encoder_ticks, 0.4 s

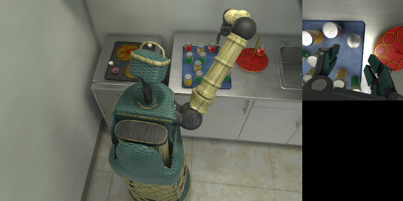R joints 144 23 6 94 -29 -54 18, 784 -376 171, 1 0 -100, -15 -99 0, 72. Torso joints 653. Base. Camera -691 -262 1602, 52 18 -83, 21 -98 -8
3691,2311,2121,3114,1722,1438,2256,72,653,0,0,2048

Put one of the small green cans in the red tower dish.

3709,2257,2156,3219,1727,1507,2302,72,654,0,0,2048
